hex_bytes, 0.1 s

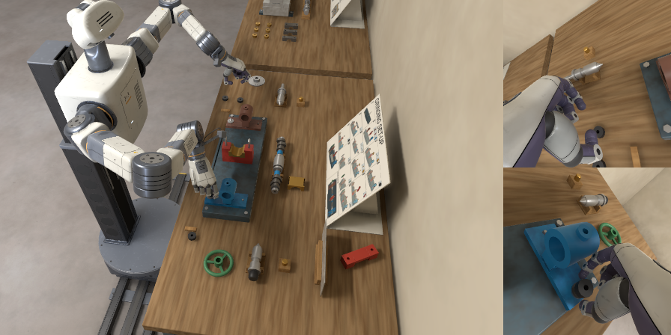R -145 1078 873, 0 100 0, 39 0 -92, 14, tips 5 27 124, 25 68 125, 7 45 66, -10 42 59, -22 41 53. L -63 1014 1408, 0 100 -1, -98 0 -21, 19, tips 17 -23 107, 17 -71 108, 6 -43 75, -10 -40 66, -21 -39 59. Base. Camera 1145, 0 74 68, 100 0 0

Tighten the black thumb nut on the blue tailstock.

800800800800800800F8981781C8017DD7E280080080080080180081A800800800800800800800800800CC6800800800800800800800800800800800800800800800800800800
